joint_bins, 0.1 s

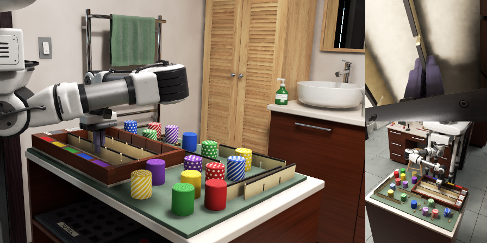R joints 37 99 -90 128 98 -86 1, 575 172 48, 0 -2 -100, -100 0 0, 3. Torso joints 621. Base. Camera -63 -834 405, 70 69 -22, 71 -71 3

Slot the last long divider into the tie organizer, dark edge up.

128 128 128 127 128 128 128 52 128 128 128 128
